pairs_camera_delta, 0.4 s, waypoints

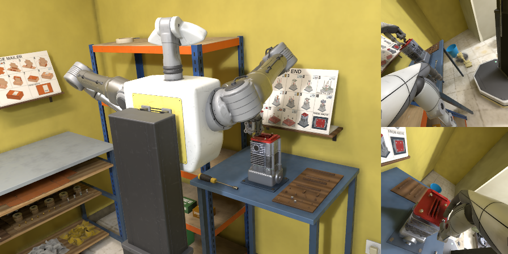R 289 37 1664, 8 95 31, 68 18 -71, 5, tips 17 35 122, 18 67 124, 7 47 80, -11 43 71. L -135 178 1748, 8 95 31, -93 -4 36, 74, tips 9 10 133, 16 -112 134, 6 -47 81, -11 -43 72. Base. Camera 817, -8 -95 -31

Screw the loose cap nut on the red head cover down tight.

R: position x=+1 y=-1 z=-2 rotation rx=-3.9 ry=-46.1 rz=-15.8 grip=+1 thumb thumb_x=+0 thumb_y=+0 thumb_z=+0 index index_x=-1 index_y=+0 index_z=+0 middle middle_x=+0 middle_y=+0 middle_z=+0 ring ring_x=+0 ring_y=+0 ring_z=-1 | L: position x=+0 y=+0 z=+0 rotation rx=+0.1 ry=+0.0 rz=+0.0 grip=+1 thumb thumb_x=+0 thumb_y=+0 thumb_z=+0 index index_x=+0 index_y=+0 index_z=+0 middle middle_x=+0 middle_y=+0 middle_z=+0 ring ring_x=+0 ring_y=+0 ring_z=+0 | base forward=+0 left=+0 turn_left=+0.0
